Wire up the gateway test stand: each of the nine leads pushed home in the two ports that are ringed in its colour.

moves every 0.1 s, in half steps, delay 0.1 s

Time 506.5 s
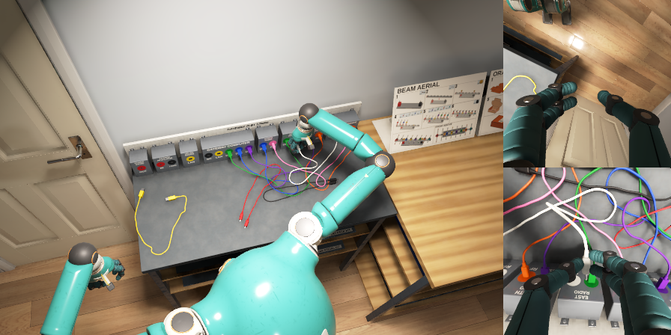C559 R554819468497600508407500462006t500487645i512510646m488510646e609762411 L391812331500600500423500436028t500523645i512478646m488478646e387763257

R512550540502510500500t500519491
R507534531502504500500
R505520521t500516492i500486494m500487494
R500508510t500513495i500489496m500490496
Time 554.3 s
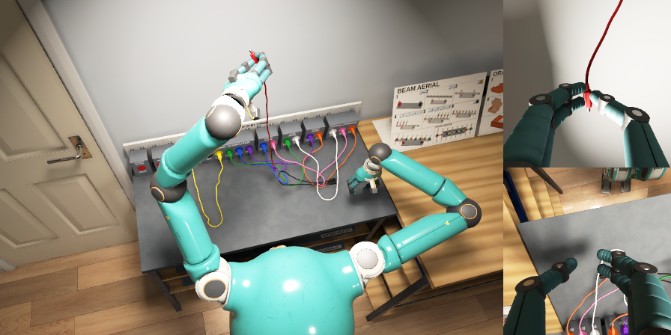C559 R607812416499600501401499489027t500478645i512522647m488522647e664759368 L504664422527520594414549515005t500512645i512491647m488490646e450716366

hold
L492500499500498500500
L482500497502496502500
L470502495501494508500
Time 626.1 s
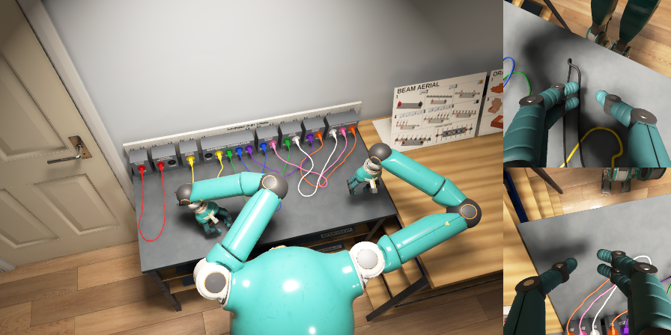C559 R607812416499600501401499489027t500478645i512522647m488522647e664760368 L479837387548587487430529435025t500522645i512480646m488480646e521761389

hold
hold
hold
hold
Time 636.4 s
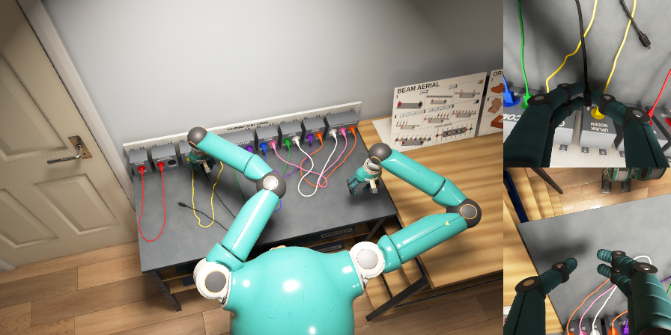C559 R607812416499600501401499489027t500478645i512522647m488522647e664760368 L460819443497599511405501469006t500513645i512489646m488490646e520762390

L515542549502520502500t500487494i500511496
L507532535502510500500
L505520521i500511495
L502510510
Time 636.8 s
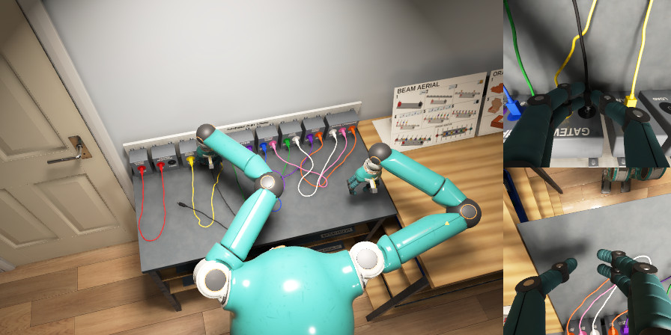C559 R607812416499600501401499489027t500478645i512522647m488522647e664760368 L464828453498599512401499486006t500513645i512489647m488490646e518767393

hold
hold
hold
L498504502498500500500
L497510506496500499500
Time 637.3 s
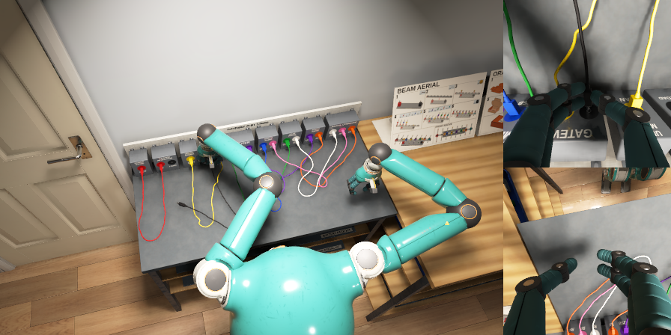C559 R607812416499600501401499489027t500478645i512522647m488522647e664760368 L464829454498599512401499486006t500513645i512489646m488490646e518768393

L497510508
L497506508498500500500
L497502508
L499500508
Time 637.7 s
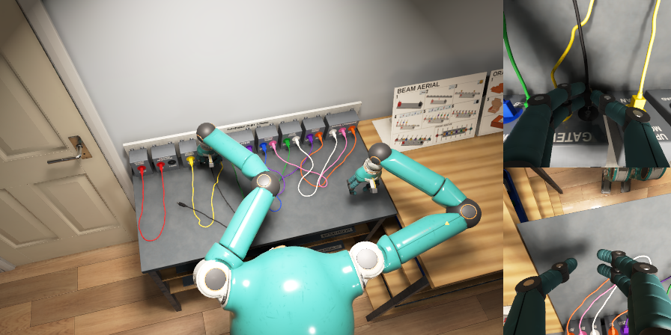C559 R607812416499600501401499489027t500478645i512522647m488522647e664760368 L464831456498599510401499486006t500513645i512489646m488490646e516769395

L498500510
L496500514
L496500512
L498500510
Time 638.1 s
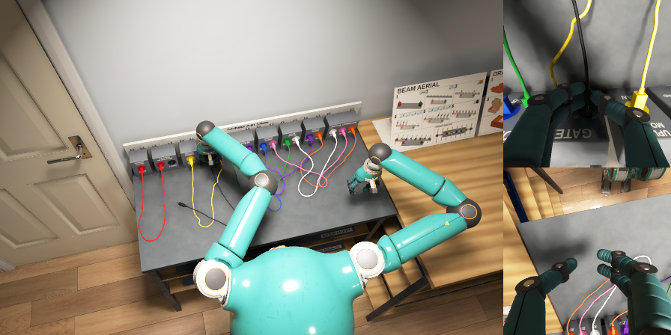C559 R607812416499600501401499489027t500478645i512522647m488522647e664760368 L463831458498599510401499485006t500513645i512489646m488490646e514769396

Lt500485493i500512495m500512495
Lt500483492i500514494m500514494
Lt500481490i500516493m500516493
hold
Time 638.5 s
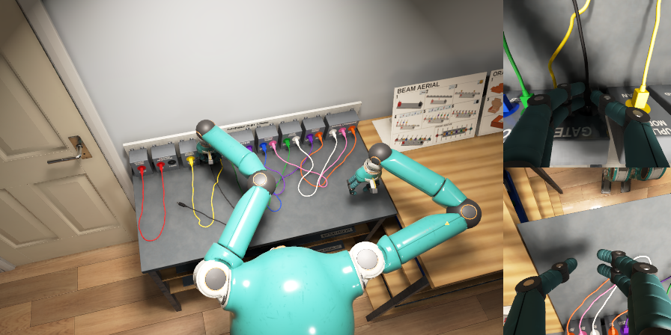C559 R607812416499600501401499489027t500478645i512522647m488522647e664760368 L463831459498600510401500486006t500513645i512489646m488490646e513770396

L497498504t500478488i500518491m500518491
L496498510t500473484i500523488m500523488
L496500516
L495500519t500472483i500524488m500524487
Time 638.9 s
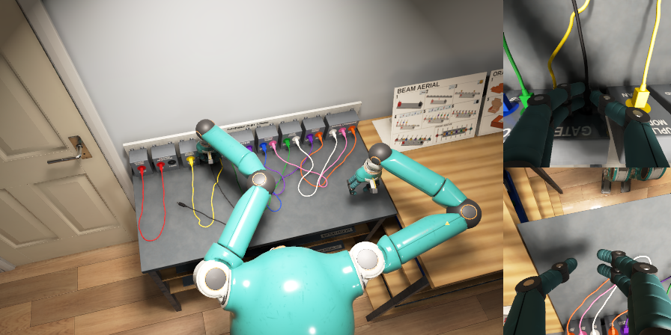C559 R607812416499600501401499489027t500478645i512522647m488522647e664760368 L463831459498600509401500486005t500512644i512489646m488490646e512770397

L495500517
L496498514
hold
hold
L497498508t500486493i500513494m500513494
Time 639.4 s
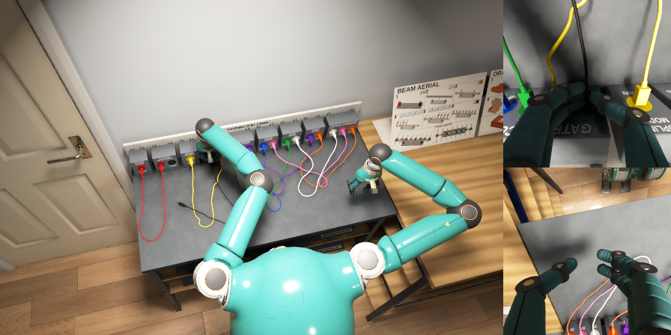C559 R607812416499600501401499489027t500478645i512522647m488522647e664760368 L463831460498600509401500486005t500512644i512489646m488490646e511770397

L498498502t500501500i500501500m500501500
L498500502t500501500i500499500m500499500e503490496
L498500500t500502500i500498500m500498500e500490498
Lt500503500i500497500m500497500e500498500
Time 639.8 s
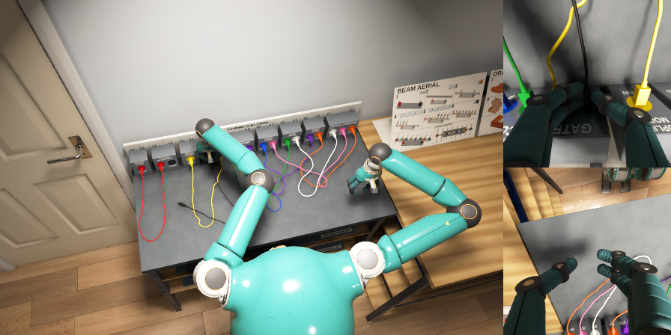C559 R607812416499600501401499489027t500478645i512522647m488522647e664759368 L463831460498599510401500486009t500514645i512487647m488488647e511769397

L500498498t500504500i500497500m500497500
L501490494t500502500i500497500m500497500
L502478488
L502460474500498500500t500501501i500498500m500497500
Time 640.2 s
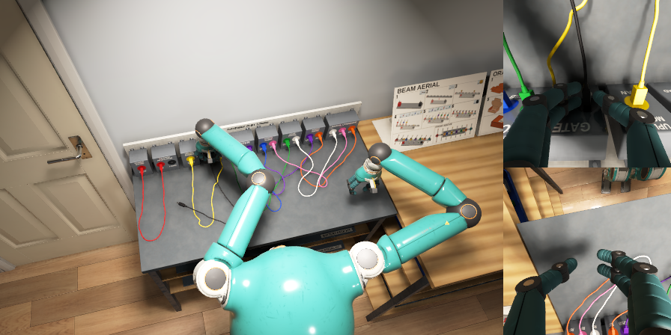C559 R607812416499600500401499489027t500478645i512522647m488522647e664759368 L463830459498599510401500485016t500517645i512484647m488484647e512769396

L498446461500494500500t500502501
L484444445500476498500
L468452432499458496500
L451468428499446496500t500501500e503476492
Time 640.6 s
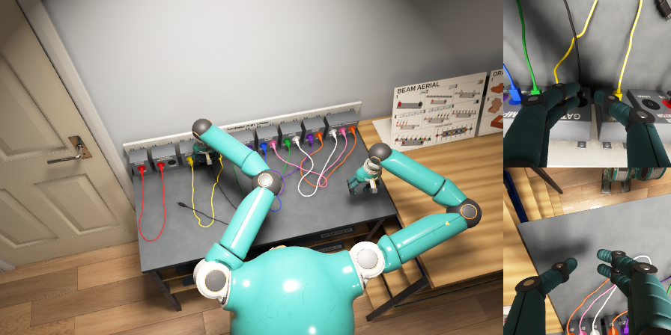C559 R607812416499600501401499489027t500478645i512522647m488522647e664759368 L461819450498599510404500473019t500518645i512482647m488482647e516763393

L440484428499440494500e492482499
L436496431499436494500e483488505
L435502433497436495500e478494511
L437504434497438495500e474494512
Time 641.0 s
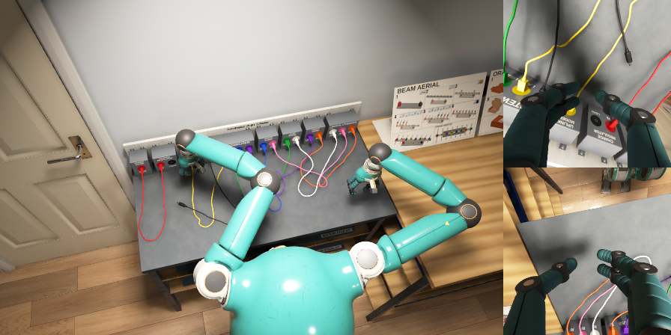C559 R607812416499600500401499489027t500478645i512522647m488522647e664760368 L448816434497600509426504433020t500519645i512482647m488482647e515759392

L437502436497442495500
L444502443497454495500
L454502454498466498500
L467502467498476500500
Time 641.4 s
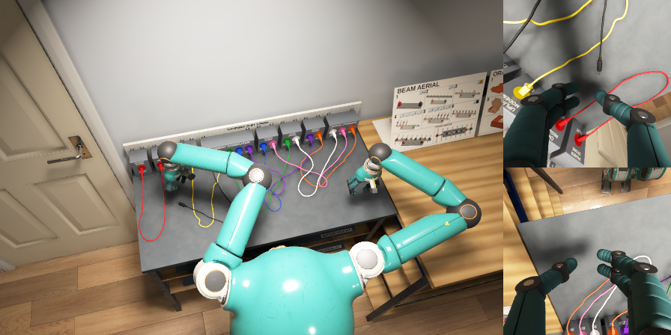C559 R607812416499600501401499489027t500478645i512522647m488522647e664760368 L435816421498600506457504410020t500519645i512482647m488482647e509758395

L479502479498486500500
L489500490
L496500497
hold
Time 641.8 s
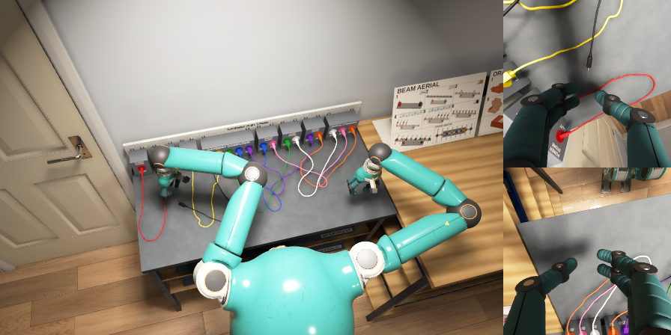C559 R607812416499600501401499489027t500478645i512522647m488522647e664760368 L431816417498600505466504406020t500519645i512482647m488482647e505758397

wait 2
L504504499
L509510495500502500500
L513518494500506500500
L519526493500508500500
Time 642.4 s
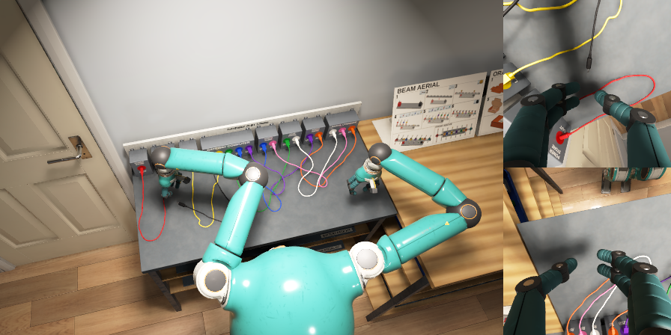C559 R607812416499600501401499489027t500478645i512522647m488522647e664760368 L432817416498600504465503406020t500519645i512482647m488482647e506758396

L522536491500510500500
L522546489498514498500
L515556492498514498500e510522502
L510564498500512500500e506524503
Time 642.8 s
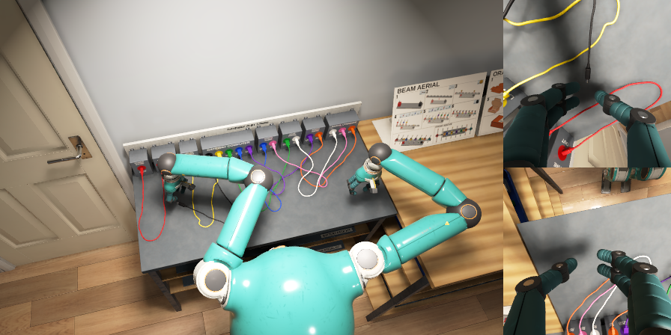C559 R607812416499600501401499489027t500478645i512522647m488522647e664760368 L437825414499600504458503410020t500519645i512482647m488482647e510762396

L504564499500508500500
L502558498
L500546500
L500536500
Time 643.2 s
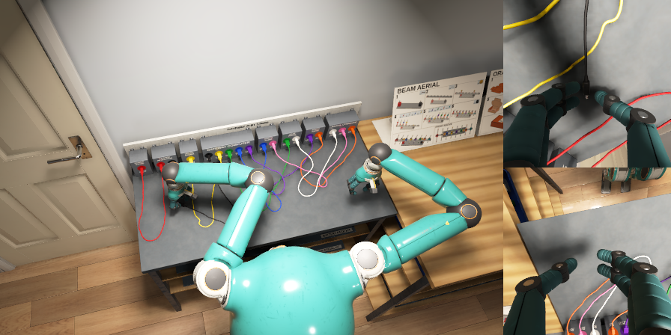C559 R607812416499600501401499489027t500478645i512522647m488522647e664759368 L438838414499600504452503412020t500519645i512482647m488482647e511769397

L500526500
L500518500
hold
hold
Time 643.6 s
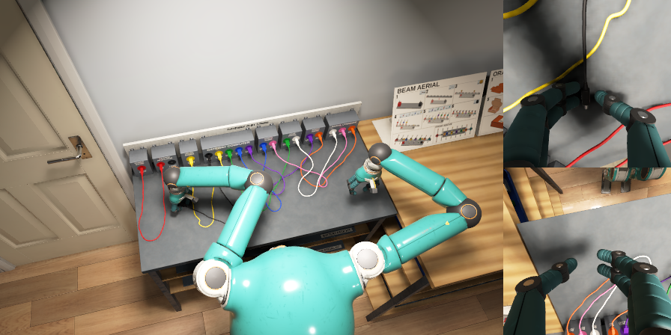C559 R607812416499600501401499489027t500478645i512522647m488522647e664759368 L438845414499600504452503412020t500519645i512482647m488482647e511772398

hold
L500504502t500496501i500506500m500506500
L499508504
Lt500495500m500506500
Lt500494500i500506500m500506500
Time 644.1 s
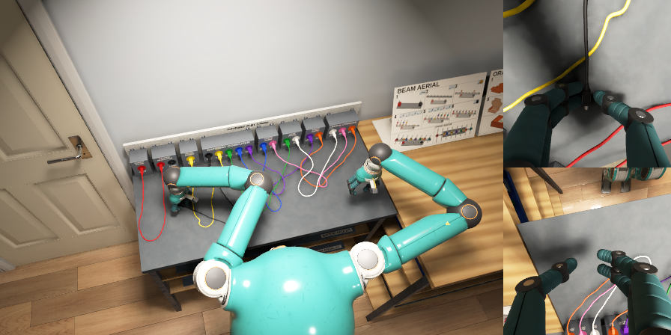C559 R607812416499600501401499489027t500478645i512522647m488522647e664759368 L438845414499600504452503412014t500517646i512487647m488486647e510773398

Lt500494500i500506500m500506500
Lt500497500i500506500m500506500
L501502504t500494498i500504498m500504498
L499494504t500486494i500509495m500509495
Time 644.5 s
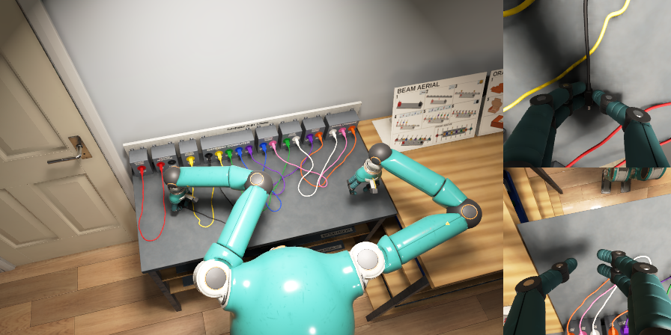C559 R607812416499600501401499489027t500478645i512522647m488522647e664759368 L438844414499600504452503412008t500516647i512490648m488491648e510773398

L500480502t500478489i500514492m500514492
L500466500t500480490
L500460498t500485493i500511495m500510495
L500460500e501472494
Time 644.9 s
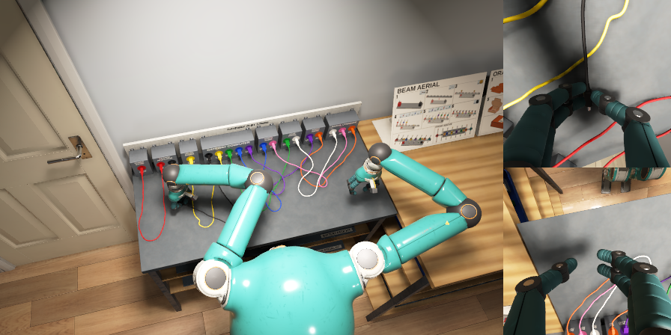C559 R607812416499600501401499489027t500478645i512522647m488522647e664759368 L438839414499600504452503412005t500513645i512491646m488491646e511770397

L500470500m500511495
L500482500
L500492500
hold
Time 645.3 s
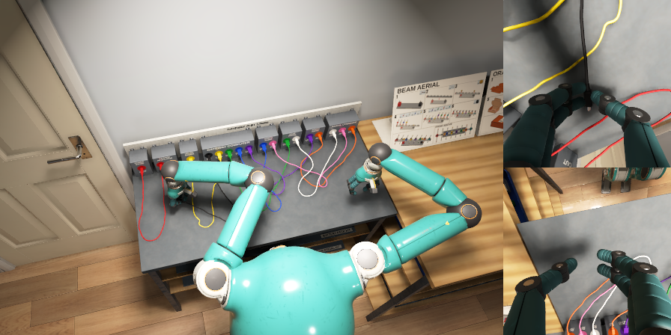C559 R607812416499600501401499489027t500478645i512522647m488522647e664759368 L438834414499600504452503412006t500513645i512490646m488491646e511766396

hold
hold
L500492502500502500500
L497480504500506500500
L497468506502514500500
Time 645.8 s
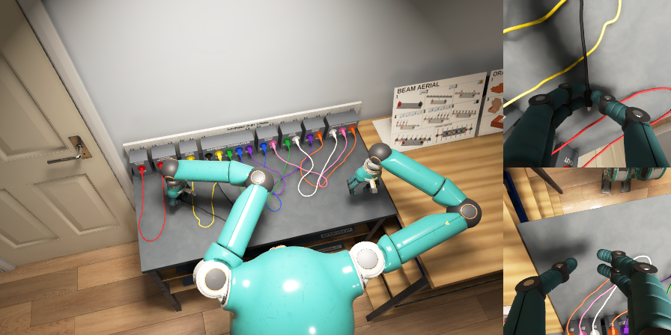C559 R607812416499600501401499489027t500478645i512522647m488522647e664759368 L438832414499600504451503413006t500513645i512490646m488491646e511766396

L496458510502522502500
L495448517502532502500
L492442525502542502500
L488448541501552504500e476464498
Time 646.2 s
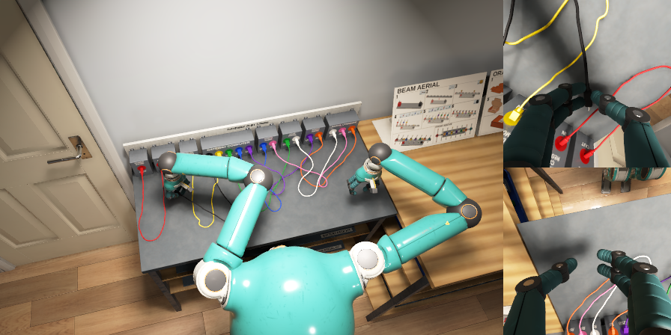C559 R607812416499600501401499489027t500478645i512522647m488522647e664759368 L437822417499600506435504424006t500513645i512490646m488491646e510761396

L482462554501556506500e471474504
L478488563501558504500e462490512
L477514567501556504500e461504516
L480534564501552506500i500512495
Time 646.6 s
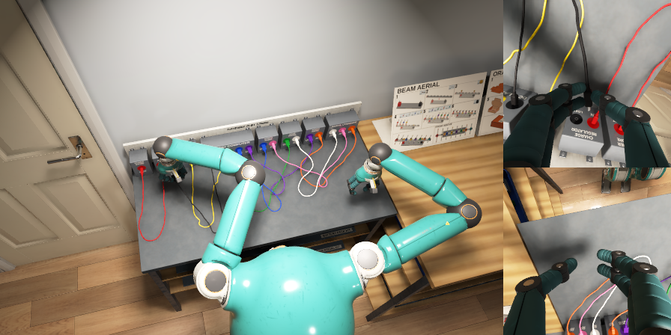C559 R607812416499600501401499489027t500478645i512522647m488522647e664759368 L432817429499600507409502458006t500513645i512490646m488491646e503756397

L485540556501544504500t500483492i500514494m500513494
L487538547502530502500t500481490i500515493m500515493
L488538537502518502500t500486493i500511495m500511495
L492530527502508502500t500486494m500511496
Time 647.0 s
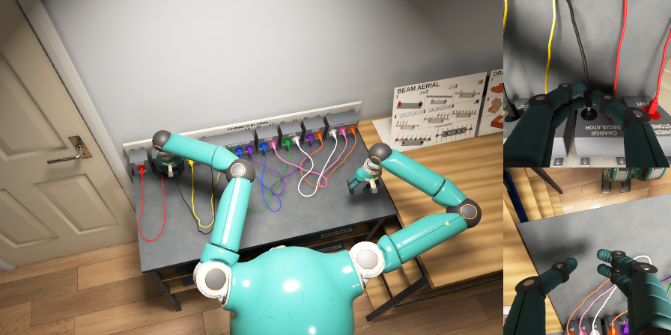C559 R607812416499600501401499489027t500478645i512522647m488522647e664760368 L429825441499600508401500486005t500513645i512490646m488491646e496760400

L495520517m500511495
L498508510
L500502502
hold
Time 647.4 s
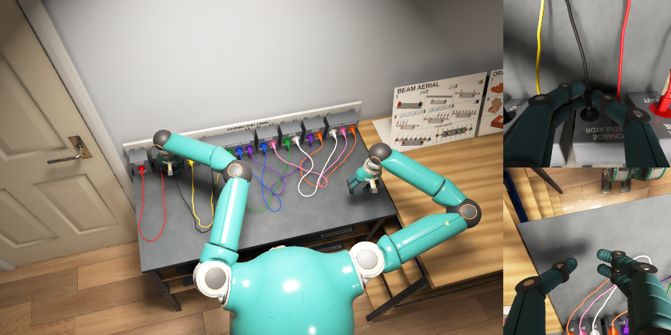C559 R607812416499600501401499489027t500478645i512522647m488522647e664760368 L428829444498600508401499488006t500513645i512490646m488491646e493764402

hold
L499506506500502500500
L498512510
L496512512
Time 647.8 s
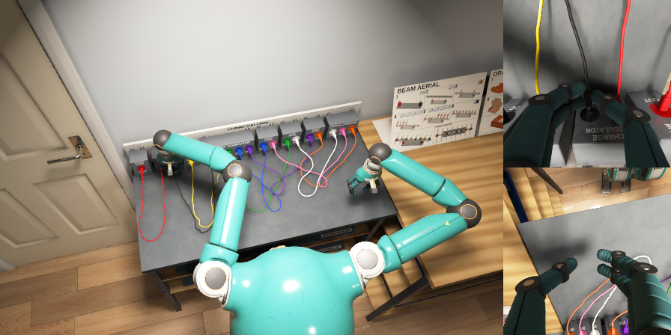C559 R607812416499600501401499489027t500478645i512522647m488522647e664760368 L428830445498600508401499488006t500513645i512490646m488491646e493764402

L498506512
L498504512
L496502512
L496500512
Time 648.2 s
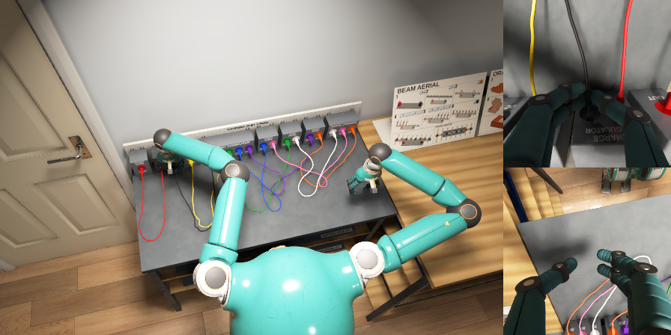C559 R607812416499600501401499489027t500478645i512522647m488522647e664760368 L427831447498600508401499488006t500513645i512490646m488491646e492766403

L496498512
L498498512
L498500510500500500500
Lt500484492i500513494m500513494
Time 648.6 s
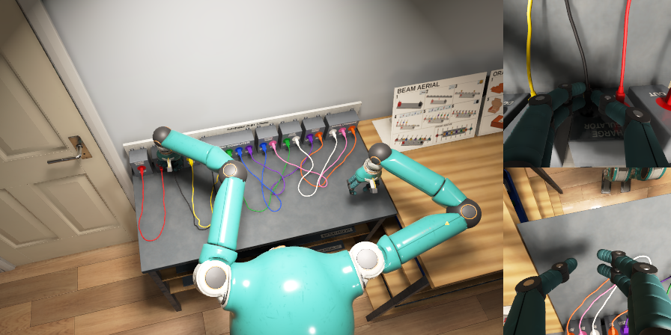C559 R607812416499600501401499489027t500478645i512522647m488522647e664760368 L427831449498600508401499488006t500513645i512490646m488491646e490766403

Lt500482491i500515494m500514494
Lt500480490i500516493m500516493
hold
L499500506t500477488i500519491m500519491
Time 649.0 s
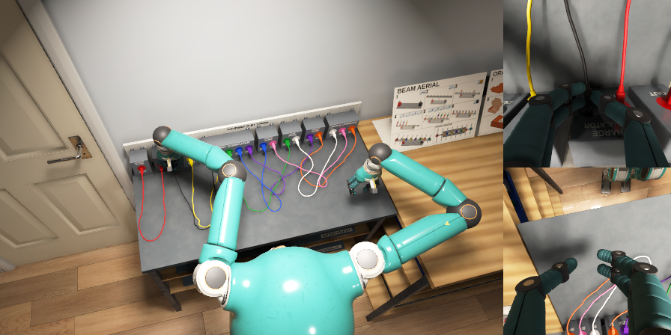C559 R607812416499600501401499489027t500478645i512522647m488522647e664760368 L426831450499600508401499488005t500513645i512490646m488491646e489767403

L496500512t500472483i500523488m500523488
L495500517t500471482i500524487m500524487
L495500519
L495500519
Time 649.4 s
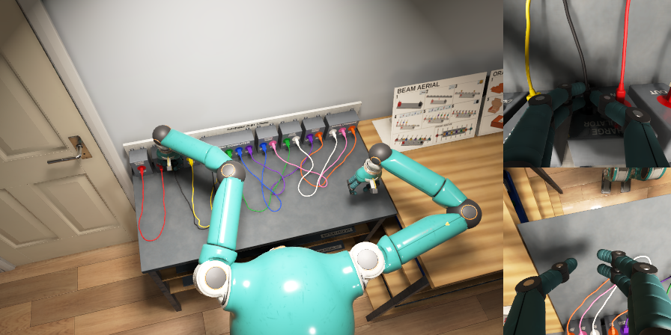C559 R607812416499600501401499489027t500478645i512522647m488522647e664760368 L426831451499600507401500488004t500512644i512490646m488491646e488767404

L498500516
hold
hold
L498500510t500472483e500492498
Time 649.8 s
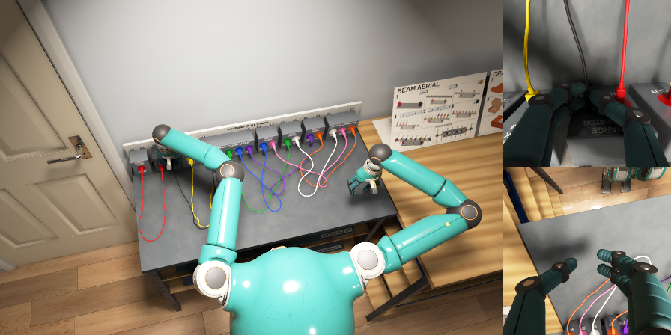C559 R607812416499600501401499489027t500478645i512522647m488522647e664760368 L426831451499600507401500488004t500512644i512490646m488491646e487768404

L499500504t500480489i500517491m500517491
L500500502t500495497i500503497m500502497
L500500502t500506501i500493500m500492500
Lt500508502i500491501m500491501
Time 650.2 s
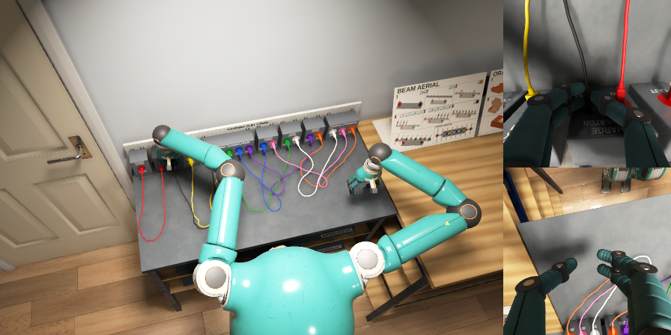C559 R607812416499600501401499489027t500478645i512522647m488522647e664759368 L426831451498600508401499488007t500513644i512489646m488489646e488766404

L502498500t500508502i500492501m500491501
L503490494t500505501m500496501
L504478488t500501500i500499500m500499500
L506460475
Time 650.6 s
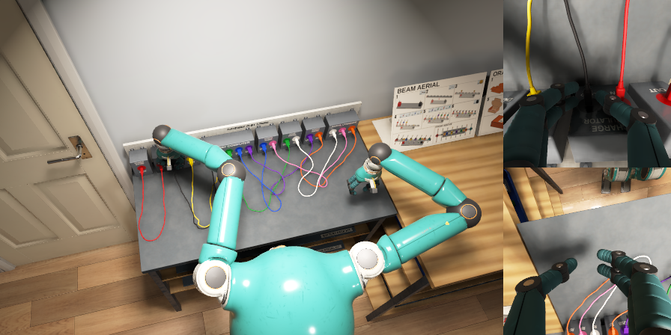C559 R607812416499600500401499489027t500478645i512522647m488522647e664759368 L426830450498600508401499488023t500521646i512480647m488481647e488766403

L510446461498498500500t500504500i500497500m500496500
L519438440498490500500t500509500i500491500m500491500e540458480
L526440421496484497500e551454473
L533450406494478497500i500494500e558462468
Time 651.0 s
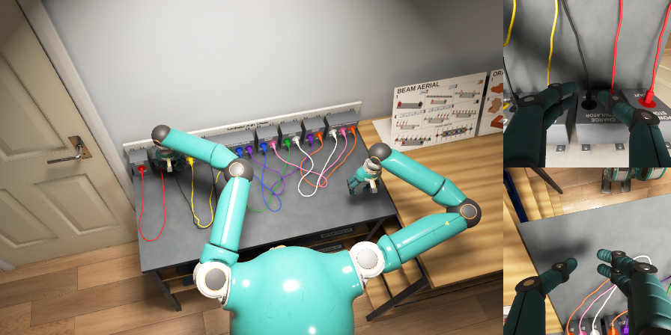C559 R607812416499600500401499489027t500478645i512522647m488522647e664759368 L429818440498600508401500483033t500526646i512476647m488476647e494759400

L536466398494474497500e562472467
L540480397492474497500
L540480401492476497500
L532482414494480499500
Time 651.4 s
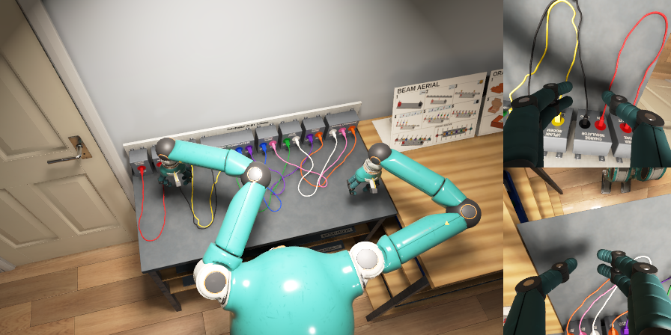C559 R607812416499600500401499489027t500478645i512522647m488522647e664760368 L438811418499600504406501466040t500529646i512472647m488472647e508753393

L525488429496484499500
L518492450496490499500
L513496470
L506498485498498500500
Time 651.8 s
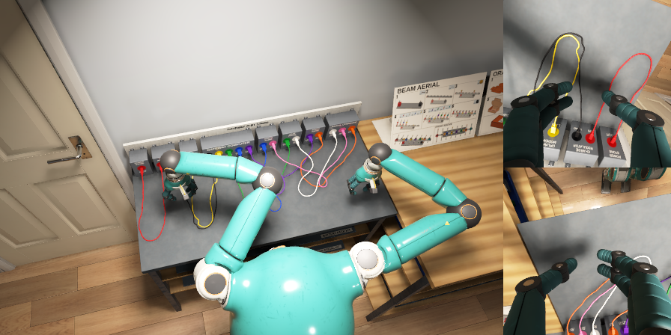C559 R607812416499600501401499489027t500478645i512522647m488522647e664760368 L443808405499600502410500456040t500529646i512472647m488472647e516751388

L501500496
hold
hold
hold
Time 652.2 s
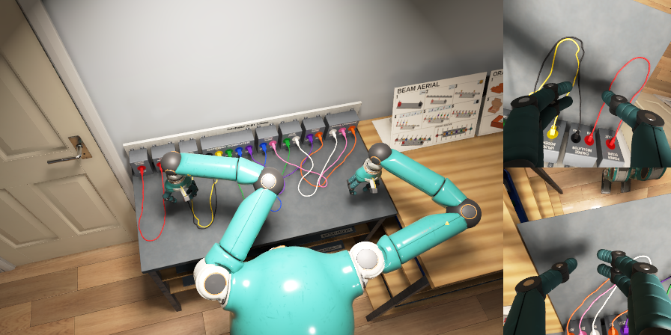C559 R607812416499600501401499489027t500478645i512522647m488522647e664760368 L443808404499600501410500456040t500529646i512472647m488472647e517751388

hold
hold
hold
hold
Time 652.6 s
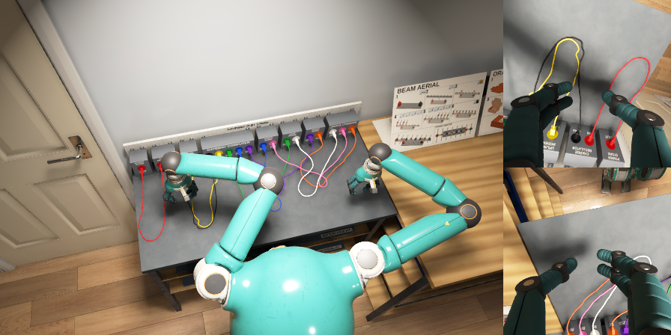C559 R607812416499600501401499489027t500478645i512522647m488522647e664760368 L443808404499600501410500456040t500529646i512472647m488472647e517751388

hold
hold
hold
hold
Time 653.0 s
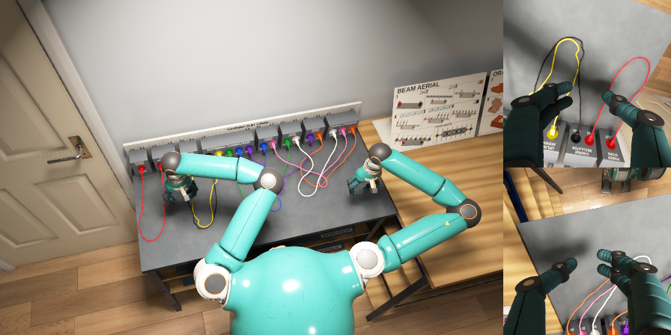C559 R607812416499600501401499489027t500478645i512522647m488522647e664760368 L443808404499600501410500456040t500529646i512472647m488472647e517751388

done
